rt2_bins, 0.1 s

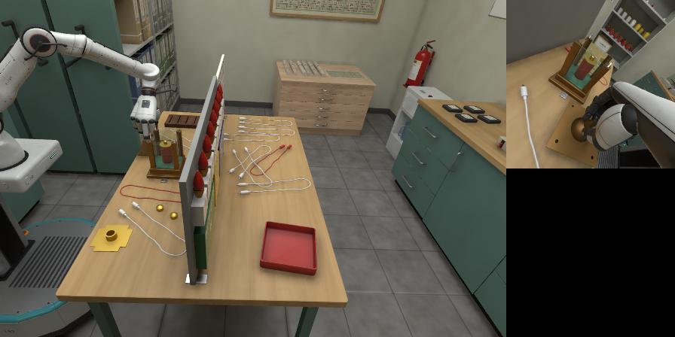R 596 221 60, -1 -1 -100, 0 -100 1, 11, tips 21 51 176, 34 82 177, 9 83 177, -15 61 79, -31 59 72. Base. Camera 993 -990 753, 5 82 -57, 100 -2 6

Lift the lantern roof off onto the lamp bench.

0 128 129 127 127 129 126 255 128 128 128 128 128 128 128 128 128 128 128 128 128 128 128 128 128 128
